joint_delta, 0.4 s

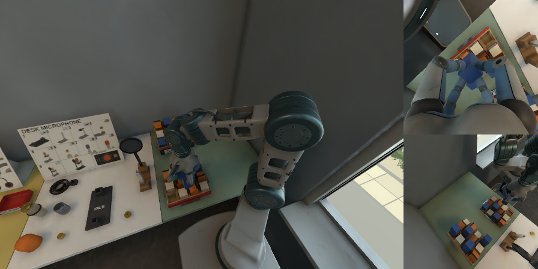R joints 45 -100 -2 123 1 60 45, 345 117 205, 0 -1 -100, 99 16 0, 35, tips 0 -28 157, 27 0 157, 0 26 157, -27 0 157. Torso joints 586. Base. Camera 17 141 780, 67 -19 -72, -27 -96 0

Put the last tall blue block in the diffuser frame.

R456470624395489478631485t500507497i489500496m500489495r511500496 T499 B500500500
